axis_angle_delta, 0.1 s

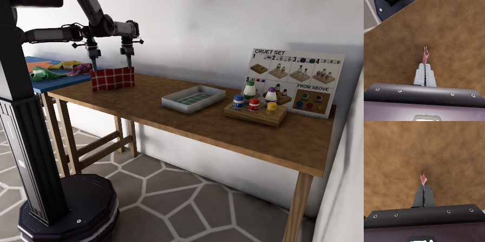R 528 -68 940, 1 0 -100, -56 -83 0, 2. L 358 47 939, 1 0 -100, 56 83 0, 2. Base. Camera -578 -1113 1232, 78 47 -41, 51 -86 -1

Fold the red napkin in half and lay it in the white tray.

right position: 0.0 0.0 0.0; rotation: 0.79 0.34 0.52 0.1; gripper: 0.3
left position: 0.0 0.0 0.0; rotation: 0.80 0.49 0.35 0.1; gripper: 0.3
base: 0.0 -3.3 1.2
